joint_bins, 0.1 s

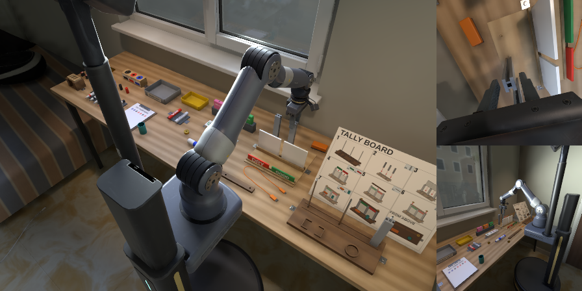R joints 5 55 64 0 62 -95, 621 -54 936, 0 -1 -100, -100 1 0, 39. Torso joints 554. Base. Camera -342 -417 1792, 54 45 -71, 61 -79 -4

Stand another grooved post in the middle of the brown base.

128 130 128 128 125 128 85 128 128 128 128
